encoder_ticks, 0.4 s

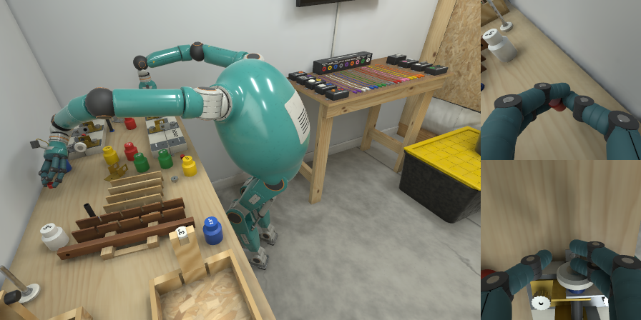R joints 122 36 -87 62 -77 86 7, 612 -45 923, 2 -1 -100, -71 -70 -1, 20, tips 0 -19 146, 12 18 147, -12 18 146. L joints 119 75 -119 68 -106 98 18, 518 620 933, -30 76 -58, 95 17 -26, 0, tips 0 9 142, 12 2 140, -12 -17 147. Torso joints 400. Base. Camera -387 948 1443, 36 -73 -57, -92 -40 -7
3442,2460,1055,2756,1177,3031,2127,20,0,-19,146,12,18,147,-12,18,146,3405,2896,699,2817,837,3159,2248,0,0,9,142,12,2,140,-12,-17,147,400,0,0,2048

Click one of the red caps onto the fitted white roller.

3442,2459,1055,2757,1177,3031,2129,20,0,-19,146,12,18,147,-12,17,146,3512,2944,771,2940,1003,3228,2363,0,0,-7,135,12,5,138,-12,10,135,400,0,0,2048
